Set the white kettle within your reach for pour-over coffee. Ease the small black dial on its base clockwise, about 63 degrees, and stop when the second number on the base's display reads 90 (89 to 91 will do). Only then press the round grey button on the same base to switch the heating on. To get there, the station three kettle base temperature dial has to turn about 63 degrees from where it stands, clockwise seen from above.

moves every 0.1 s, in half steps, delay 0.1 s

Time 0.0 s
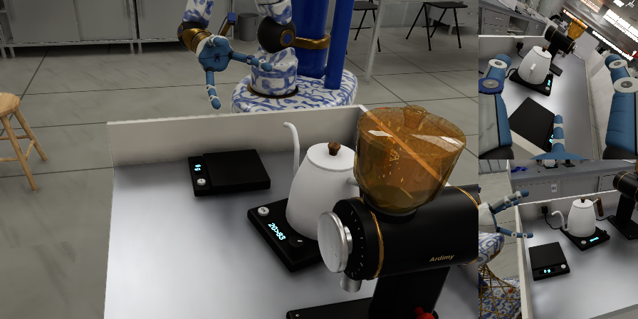C532 R501581461546508412411499454142t500418647i571541647m429541647e504503534

hold
R501500494503500500500t500506500i495497500m505497500
R504500485507500502500t500512500i490494500m510494500
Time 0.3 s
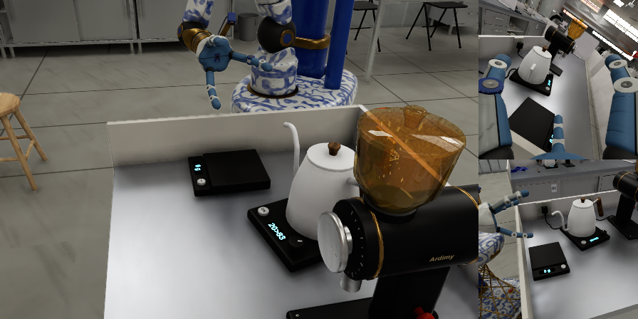C532 R501581461546508412411499454142t500418647i571541647m429541647e504503534

R507502470512500503500t500511500i490494500m510494500
R513502453518500504500t500509499i491495499m509495499
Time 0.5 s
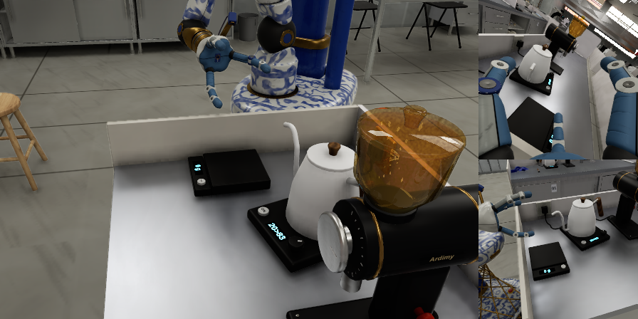C532 R501581459546511412411500454130t500427647i563536647m437536647e506503534

R516502441524500505500t500506500i491495500m509495500
R516504434525500507500t500505500i490495500m510495500
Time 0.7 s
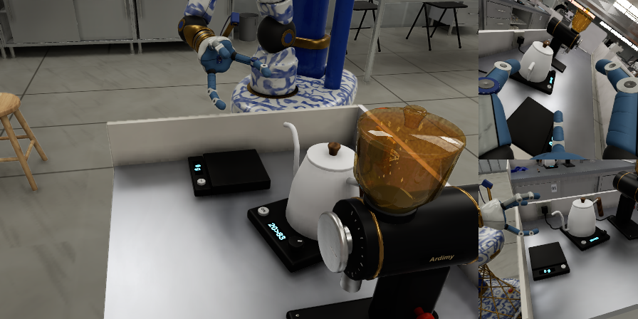C532 R503582453546519413411502454119t500432647i558533647m442533647e509502534

R515504429525500507500t500506500i490494500m510494500
R515504426526500505500t500507500i490494500m510494500
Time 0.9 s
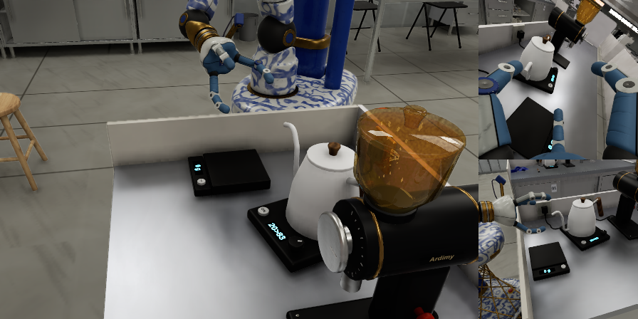C532 R505583446546528416412504453108t500435647i552530647m448530647e512501534

R516504428526500505500t500508500i490494500m510494500
R515504429528500507500t500508500i490494500m510494500
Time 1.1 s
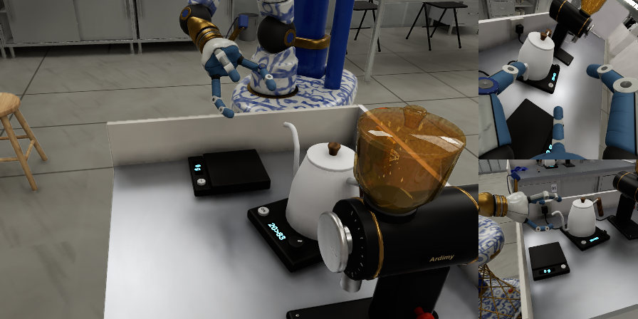C532 R507584438546537419412507453095t500440647i546527647m454527647e513501533

R514504428526500508500t500508500i490494500m510494500
R515506426525500507500t500508500i490494500m510494500
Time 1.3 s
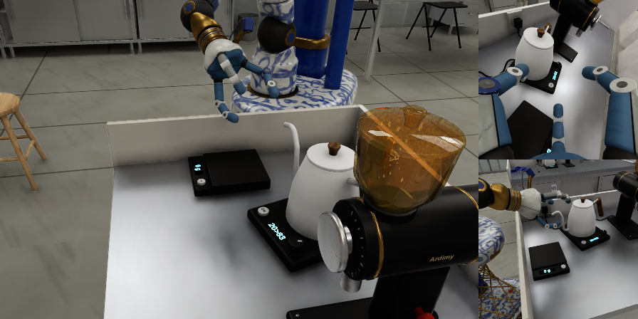C532 R508584430545546424412509454083t500445647i540523647m460523647e514501530

R516508428526500505500t500508500i489494500m511494500
R514508428528500507500t500510500i489494500m511494500
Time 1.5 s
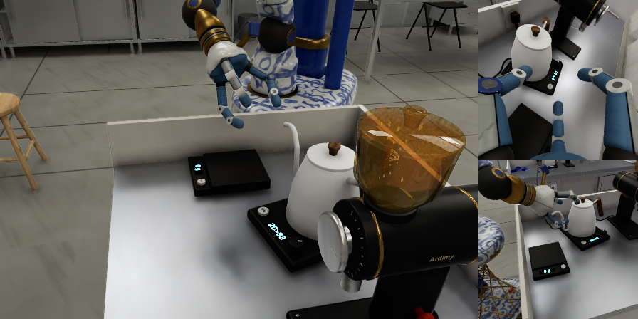C532 R510585423544554428412512454071t500450647i535520647m465520647e513502527

R515508429526500508500t500512500i495497500m505497500
R515510429525500507500t500512500i495497500m505497500
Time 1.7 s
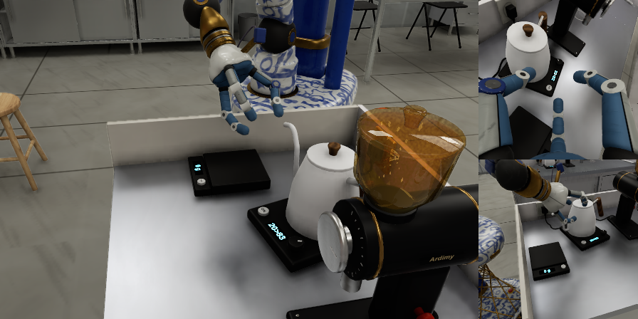C532 R512586415543562435412514455057t500456647i528516647m472516647e512504522

R515512429525500507500t500512500
R516514428525500507500t500504499i493496498m507496498
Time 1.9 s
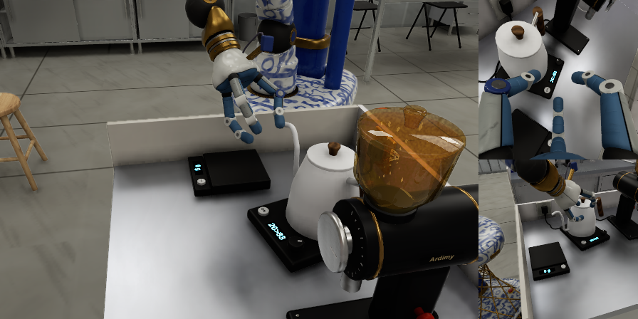C532 R513588407541569441411516456049t500464647i527515647m473515647e512507515

R518518430525500507500t500512496i482490492m518490492
R517520433525500507500t500503500i501500500m499500500
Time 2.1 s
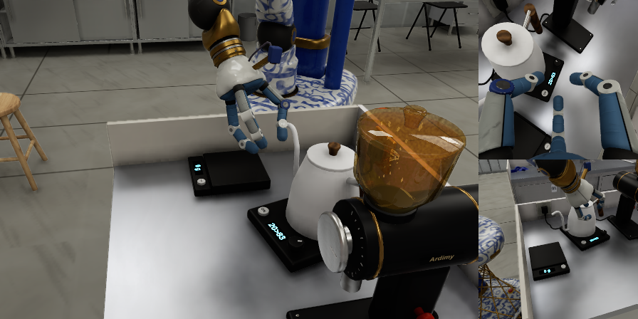C532 R515590399540576448411518457041t500468646i523513646m477513646e512511507

R517524433525502507500t500508498i495497498m505497498
R518528434523502508500t500498502i510505504m490505504
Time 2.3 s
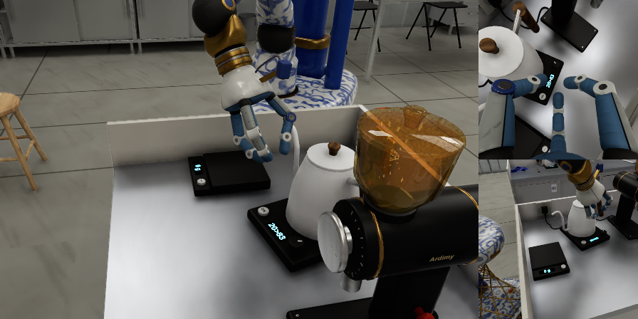C532 R517592392538581456411520459030t500473645i518510644m482510644e514517498

R523536441523500508500
R524544448525500507500
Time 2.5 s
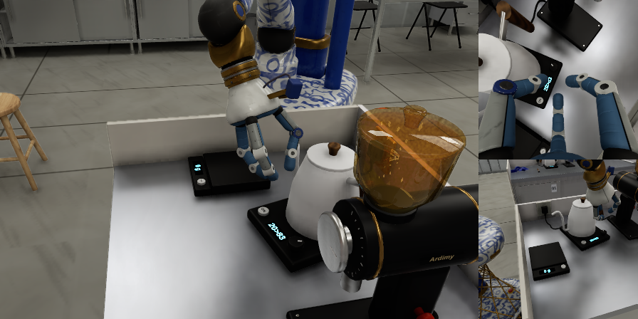C532 R519596386536586464410521461033t500473646i521512645m479512645e515525489

R521548462522500506500
R518546477519498506500i501501500m499501500
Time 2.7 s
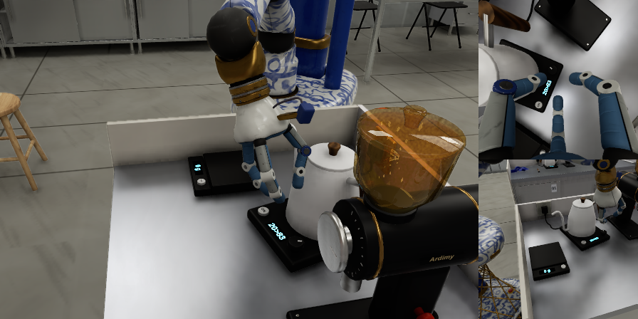C532 R522602381534590473410523463041t500471647i525514647m475514647e517535479

R514536489515498504500
R509526496511500504500
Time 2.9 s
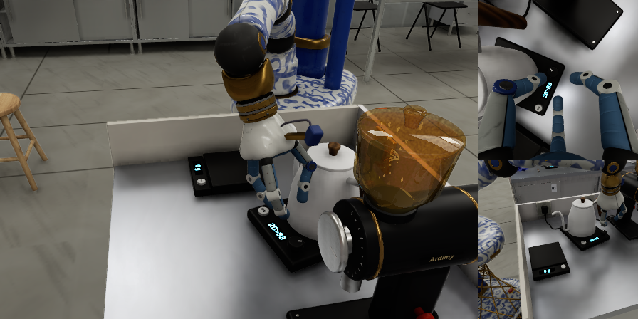C532 R524607379532593480410523464042t500471647i525514647m475514647e518546473

R504514499507500502500
hold
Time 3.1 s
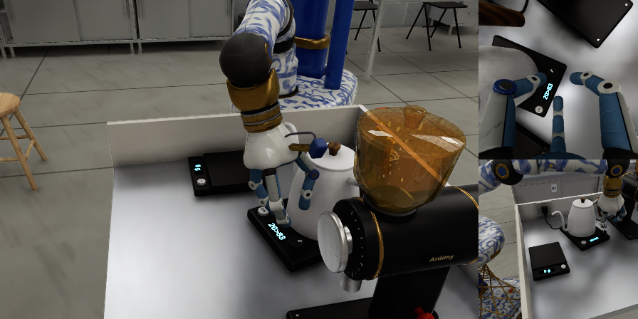C532 R524609379530594483409523465042t500471647i525514647m475514647e519552470

hold
hold
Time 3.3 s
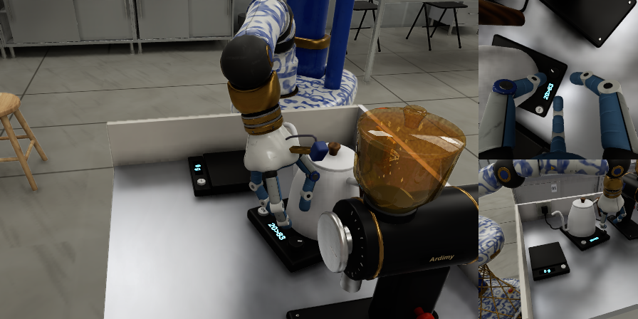C532 R524610379531594484409524465042t500471647i525514647m475514647e519554470

hold
R500500500
R503506500
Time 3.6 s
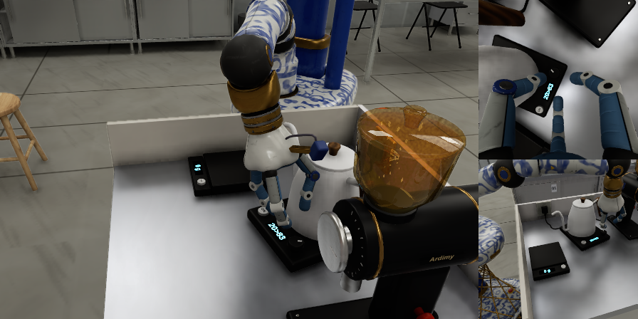C532 R524610379531594484409524465042t500471647i525514647m475514647e519554470

R507514502
R510524503503500500500
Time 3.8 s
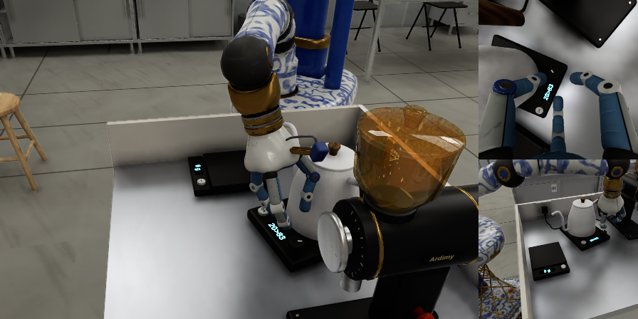C532 R525611379531594484409524465042t500471647i525514647m475514647e519554470

R511532502504500499500
R513538500504498499500
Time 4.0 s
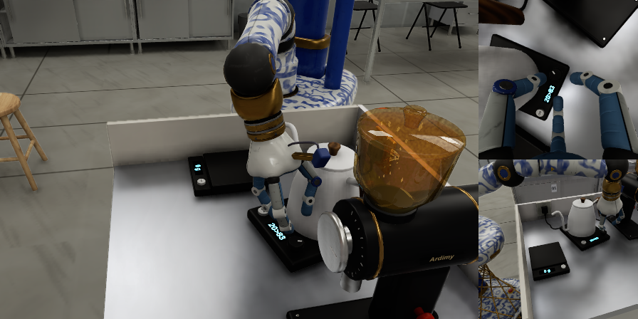C532 R526614380531594485409524465042t500471647i525514647m475514647e519554470

R511536502504498499500
R510534500
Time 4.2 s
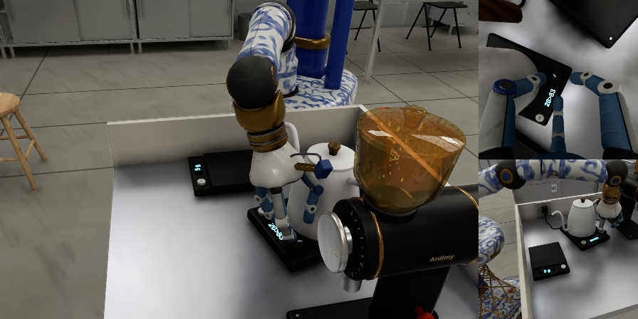C532 R527618380531594487410525465042t500471647i525514647m475514647e520556469

R507532500503498500500
R506530501504498502500
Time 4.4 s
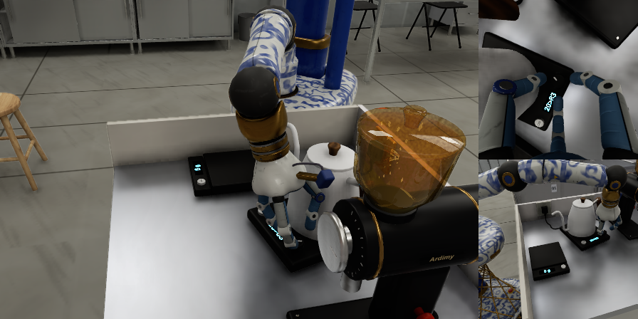C532 R528621380531594488410526465042t500471647i525514647m475514647e520558468

R504524499503500500500t500503500i497499500m503499500
R502518499503500500500t500508500i493496500m507496500
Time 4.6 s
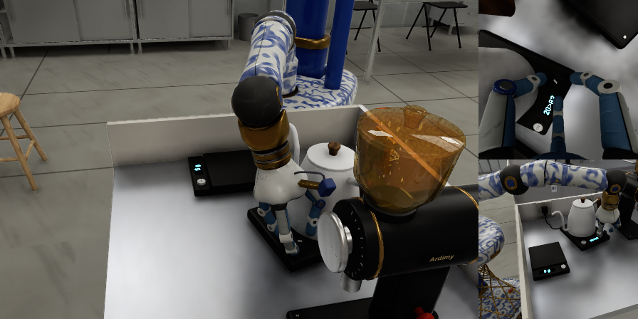C532 R529625380531595490410526465042t500471647i525514647m475514647e521561467

R502510499t500512500i490494500m510494500
R500508500t500512500i489494500m511494500
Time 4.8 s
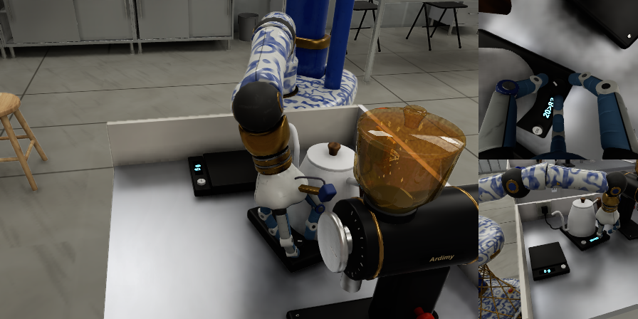C532 R529626380531595491410526465033t500476647i521512647m479512647e521564466

R500504500t500502499i496498499m504498499
R500504500t500507496i490494494m509494494
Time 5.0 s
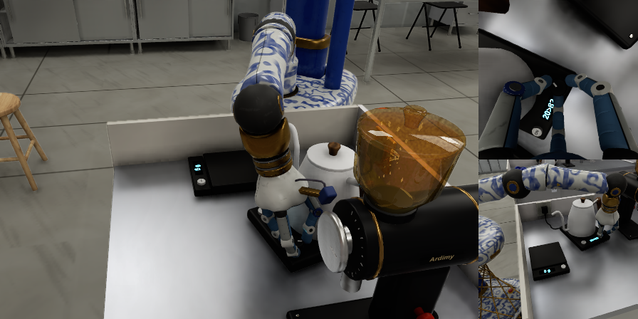C532 R529627380531595490410526465024t500481648i518510648m483510648e521565466

R500508500502502499500t500513492i483490489m517490489
R500506500503506498500t500518491i478488486m521488486
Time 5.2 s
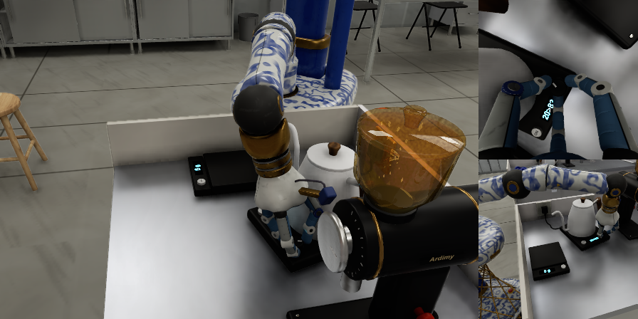C532 R529627380531595490410526465023t500481646i517510646m483510646e521565466

R498504501505514496500m520488488
R498502501508524497500t500516492
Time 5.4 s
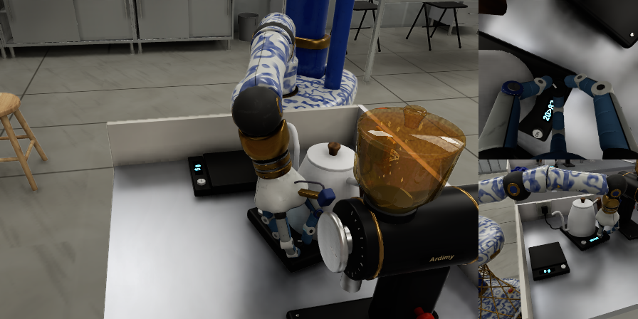C532 R529628379532594491409528468021t500482646i517509645m484509645e520566466

R498502501509530496500i479489488
R498502501511532494500m519488488
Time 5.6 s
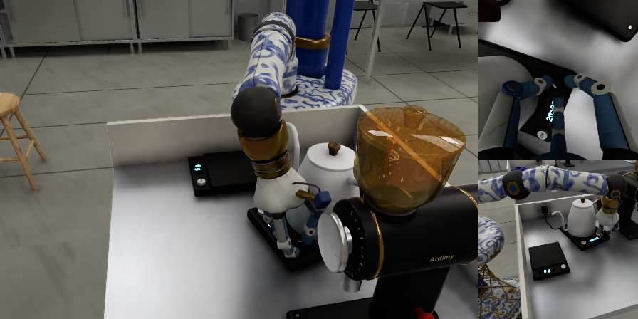C532 R529628379532594490407530478021t500481646i517509645m484510645e520566466

R498502501512532493500
R498502501512532493500
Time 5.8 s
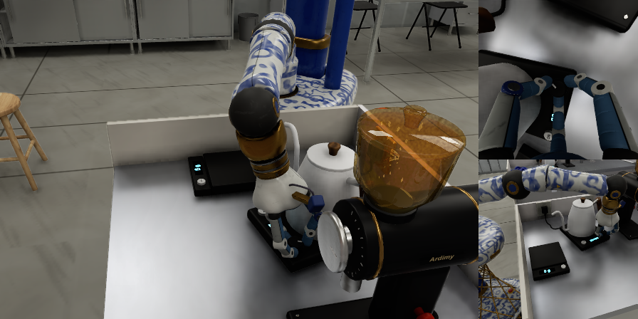C532 R529628379534594490406533491021t500481646i517508645m485510645e520565466

R498502501512534493500
R498502501512534493500
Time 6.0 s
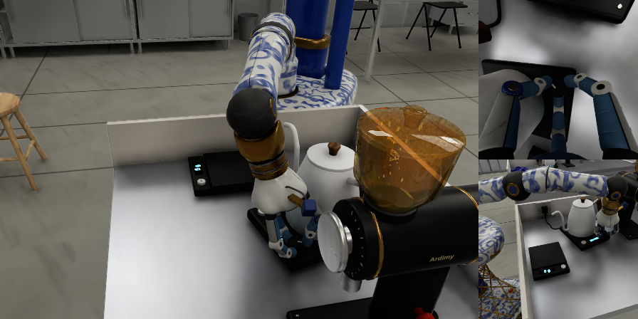C532 R529628379535593490407535504021t500481646i517508645m485510645e519566466

R498502501512532493500m518487489
R498500501512532493500
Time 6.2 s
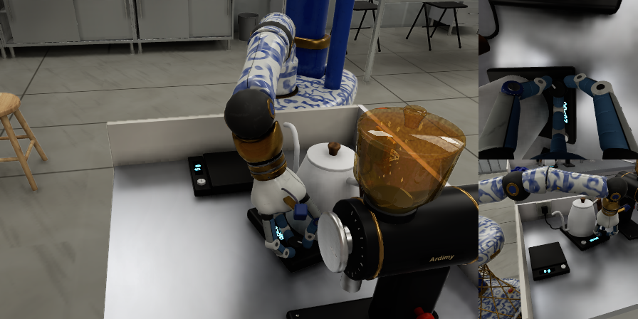C532 R529628379536593490409537517021t500481646i516509645m485510645e519566466

R498500501514532495500
R498498501514532495500i482490489m517486488
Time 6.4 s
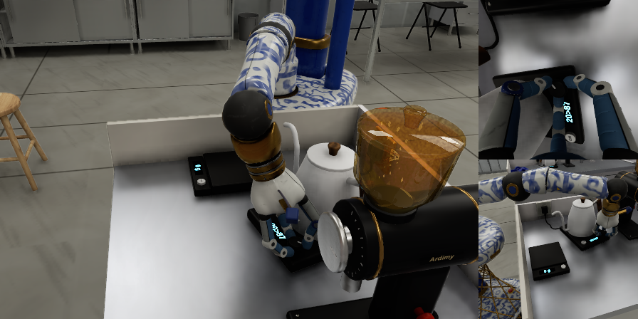C532 R529628379537592490413539529020t500482646i515509645m485510645e519566466

R498498501512532493500
R498498501512532493500
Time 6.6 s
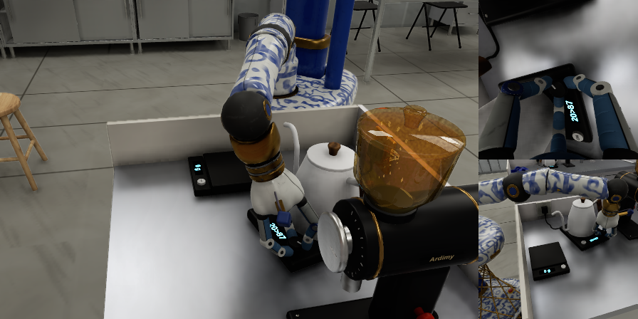C532 R529628379538592490418539542019t500482645i515508645m485510645e518567466

R498498501514532495500
R496496501514530495500t500516492i483491491m516484488
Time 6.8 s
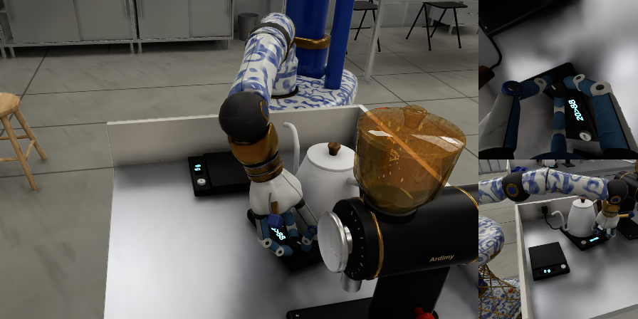C532 R529628379540591490425539553019t500482645i514508644m485511646e518567466

R496496501511528494500
R497496502509522496500m517482487
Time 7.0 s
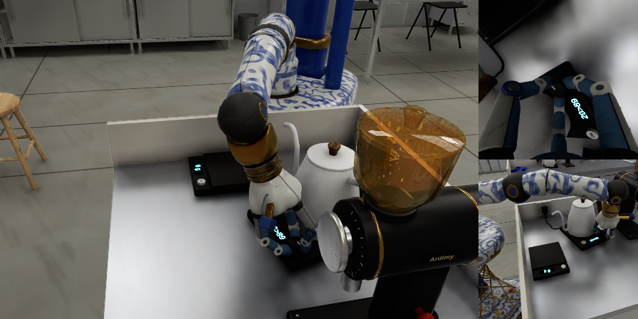C532 R529628379540591490432538563019t500482645i514508644m485511646e518567466

R498496501508514497500
R498496501504508499500
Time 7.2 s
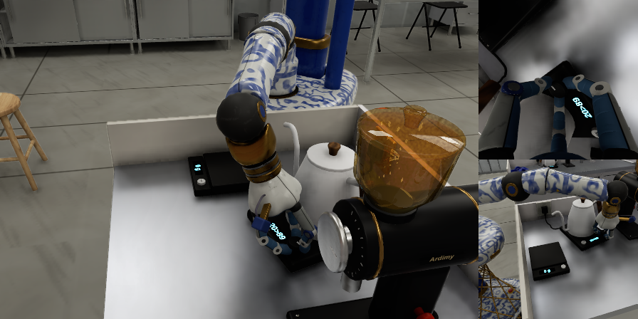C532 R529628379541591489437537569019t500482645i514508644m485511646e518566466

Ri485491491m517481486
hold
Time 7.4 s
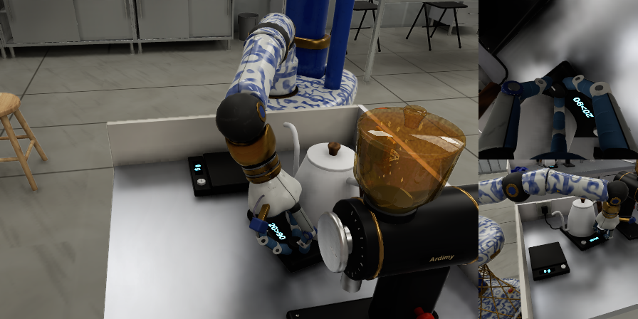C532 R529628379541591489439536570019t500482645i513508644m485511646e518567466

R497496502i485491492m517480486
Rt500512495i489493494m515488490
R498494501t500504498i496498498m505494497
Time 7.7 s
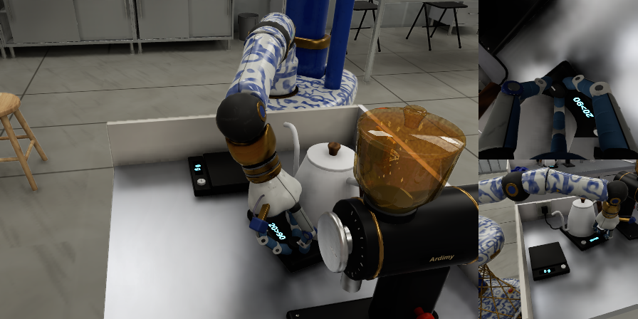C532 R529628379541591489439536570019t500482645i513508644m485511646e518566466

R500494500t500499500i501500500m499500500
R498494501i501500500m499500500
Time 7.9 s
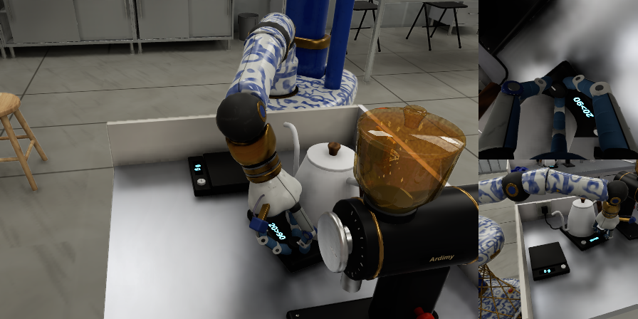C532 R529628379541591489439536570021t500482645i514509645m484512647e518566466

R498492501t500498500i501500500m499500499
R497488502t500498500i502501500m499500499
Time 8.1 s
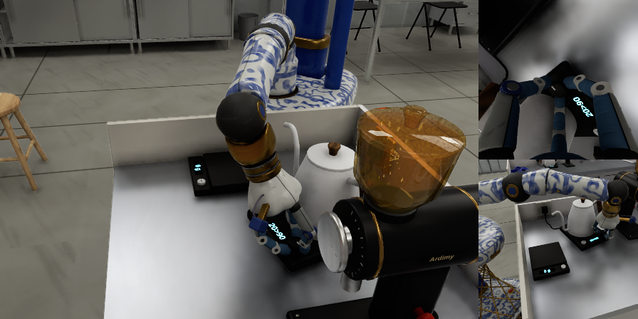C532 R529628379541591489439536571024t500480645i515509645m482513647e518567466

R494482502t500494500i505503500m496501499
R490474507498500501500t500494501i507504500m495501499
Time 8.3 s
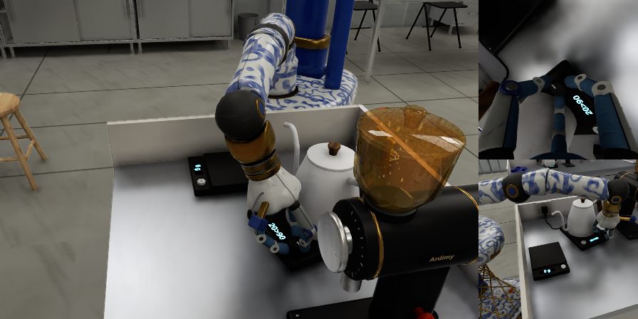C532 R529626379541591489439536571027t500479645i517510646m481514647e517567466

R488468514498500504500i507503501
R483462525496502505500i504502501m497500500
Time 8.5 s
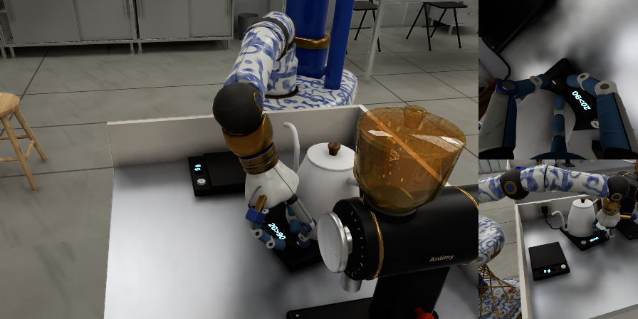C532 R527624380540591489439536570035t500475646i521512645m478514646e517564467

R479466535494502509500t500502501i499499501m501498501
R477472547491502512500t500504500i497498500m503497500e526392545
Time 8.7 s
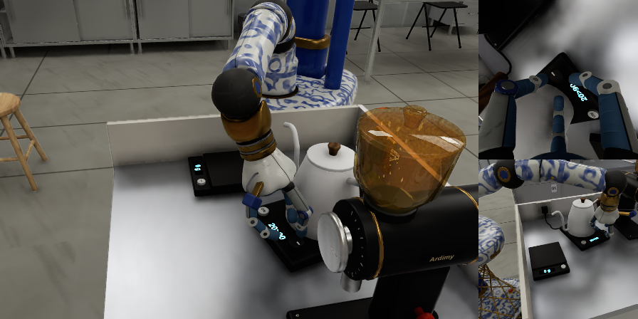C532 R525620383538592487438536570038t500474646i524514646m476514646e518555469

R476482552491502514500t500505500i496498500e527402550
R476494558491504514500t500505500i496498500m504497500
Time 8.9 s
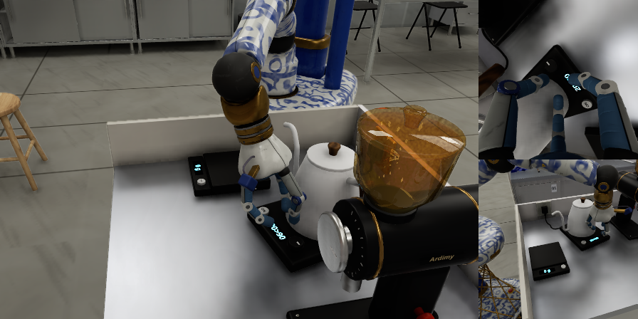C532 R523617388534593483437536569033t500477647i522512646m478513647e521543474

R477504559491504514500t500505500i496498500m504498500
R480516554492502513500t500505500i496498500m504498500
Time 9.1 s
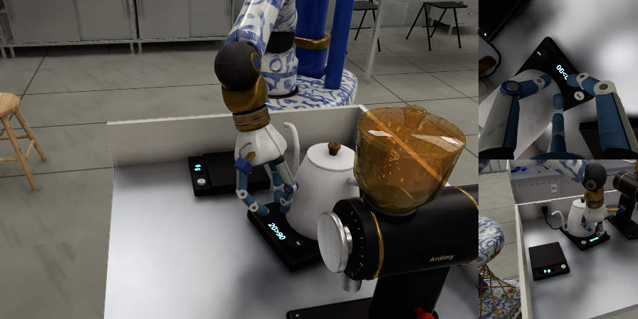C532 R520617394528593478436535569028t500480647i519511646m480511646e523533480

R483526547496502511500t500505500i496498500m504498500
R490530537499502508500t500505500i496498500m504498500
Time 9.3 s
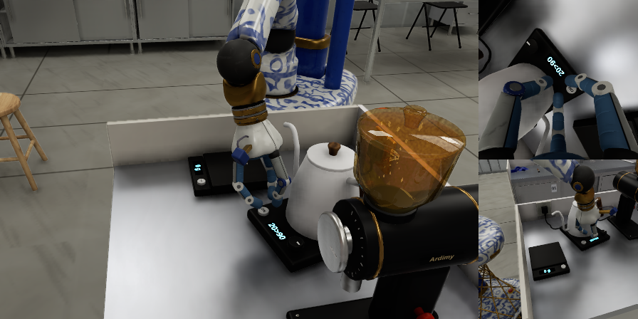C532 R518619400524594475435534568022t500483647i517510646m482510646e524526485

R496530525499500506500t500505500i496498500m504498500
R498526514500500503500t500505500i496497500m504498500
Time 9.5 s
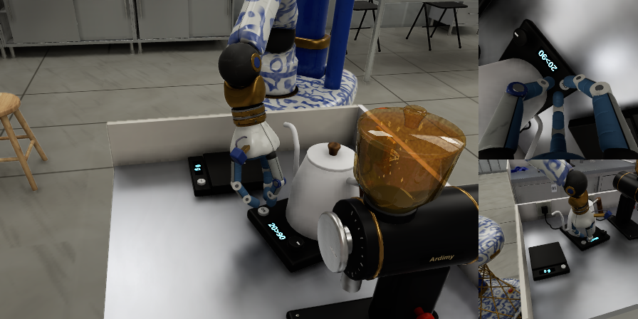C532 R517622403521594474435533568017t500486647i515509646m484509647e525524488

R499518506t500505500i496497500m504497500
R501508502t500505500i496497500m504497500
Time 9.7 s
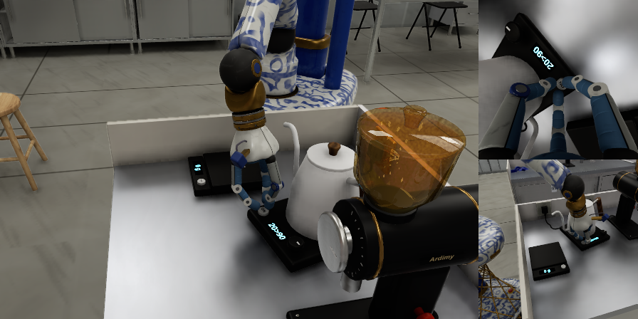C532 R517625405521594474435533568012t500489647i513507647m487508647e525524488

Rt500505500i496498500m504497500
Rt500505500i495498500m505498500
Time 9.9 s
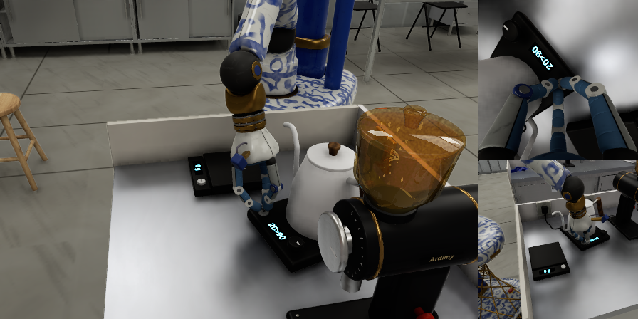C532 R517626405520594474435533568006t500492647i511506647m489506647e525524488

Ri495498500m505498500
R500500500i495497500m505497500
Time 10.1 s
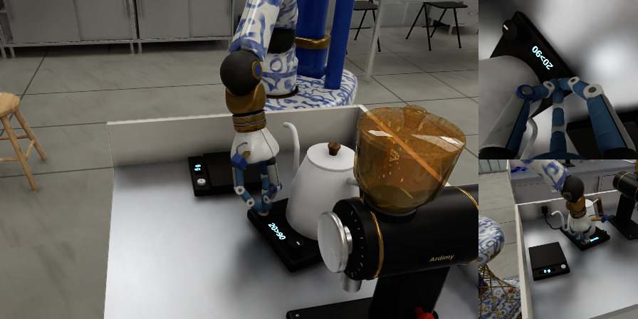C532 R517626405520594474435533568002t500494647i509505647m491505647e525524488

R500506500i498498499m502498499
R500512500t500505497i494496496m506496496
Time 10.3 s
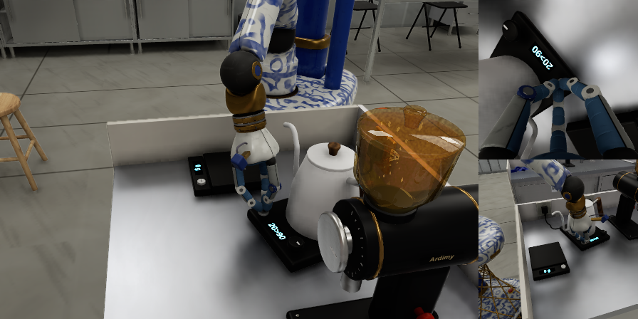C532 R517626405520594474435533568000t500494648i507505648m492505648e525524488

R500514500i494496496
R500516500
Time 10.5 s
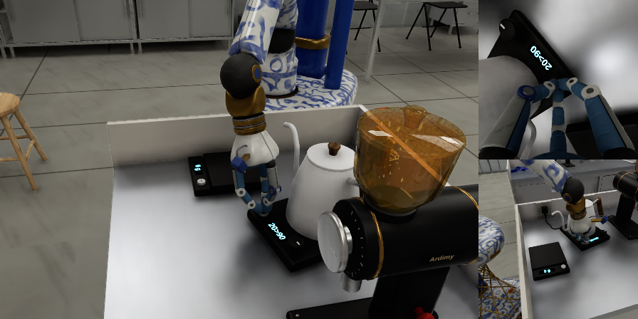C532 R517627405521594474435533568000t500494647i507505647m493504647e524524487

R500514500
R500518500
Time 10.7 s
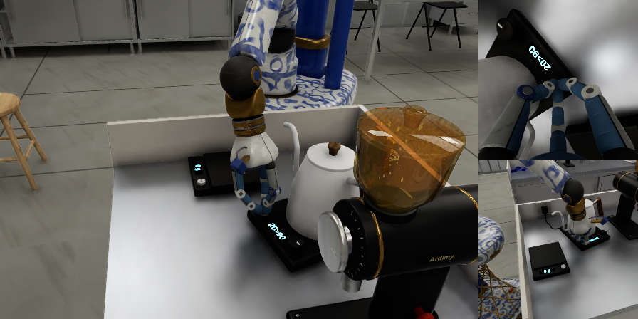C532 R517628405520594474435533568000t500494647i507503646m493503646e524525487

Ri495498498
Rm505499498
